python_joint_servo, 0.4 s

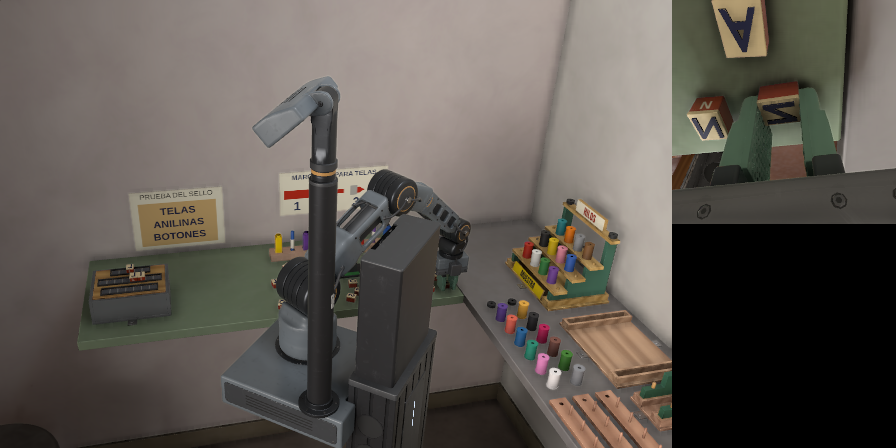R joints 110 53 78 0 49 -63, -128 -512 19, 1 1 -100, -74 -67 -1, 23. Torso joints 526. Base. Camera -564 1139 1095, 39 -79 -47, -89 -45 3
arm.servo_j([1.924, 0.921, 1.369, 0.007, 0.862, -1.096])
arm.gripper.move(0.023)
torso.move(0.526)
base.move(0.000, 0.000, 0.000)

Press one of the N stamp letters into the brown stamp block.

arm.servo_j([1.922, 0.883, 1.388, 0.007, 0.881, -1.094])
arm.gripper.move(0.000)
